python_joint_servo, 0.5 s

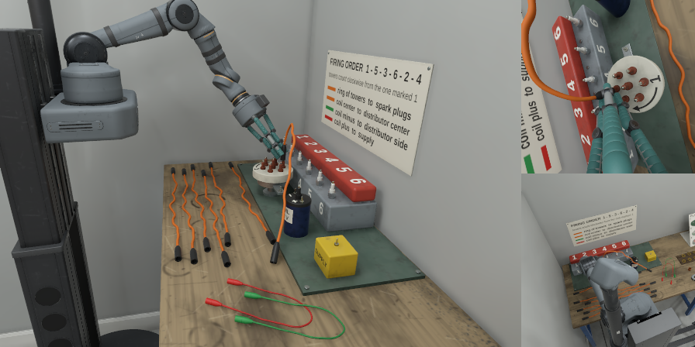R joints -99 93 61 92 -107 39 160, 585 44 151, 49 -50 -72, -87 -35 -35, 20. Torso joints 928. Base. Camera 174 -991 515, 29 88 -37, 95 -31 3
arm.servo_j([-1.720, 1.628, 1.068, 1.602, -1.864, 0.673, 2.786])
arm.gripper.move(0.020)
torso.move(0.928)
base.move(0.000, 0.000, 0.000)

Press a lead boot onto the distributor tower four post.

arm.servo_j([-1.725, 1.632, 1.095, 1.583, -1.878, 0.674, 2.800])
arm.gripper.move(0.010)
